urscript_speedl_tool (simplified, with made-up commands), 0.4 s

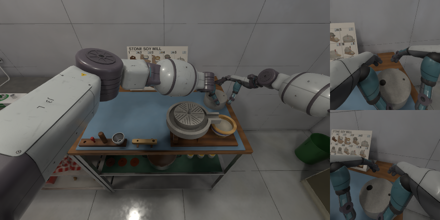R 363 540 673, -51 86 0, -7 -4 100, 119, tips 22 -32 141, 30 148 141, 6 149 142. L 298 539 668, 49 87 10, 12 5 -99, 119, tips 21 32 141, 30 -147 142, 5 -148 143. Base. Head 0 46. Camera 635, 0 72 70, 100 0 0

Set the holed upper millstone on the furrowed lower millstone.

right: speedl(in_tool([-0.017, -0.005, 0.053, 0.00, 0.00, 0.00]), a=5)
right: rq_move(0)
right: set_thumb([0.000, 0.000, 0.000])
right: set_index([0.000, 0.000, 0.000])
right: set_middle([0.000, 0.000, 0.000])
left: speedl(in_tool([-0.016, 0.001, 0.053, 0.00, 0.00, 0.00]), a=5)
left: rq_move(0)
left: set_thumb([0.000, 0.000, 0.000])
left: set_index([0.000, 0.000, 0.000])
left: set_middle([0.000, 0.000, 0.000])
set_base([0.000, 0.000, 0.000])
set_head([0.00, 0.00])
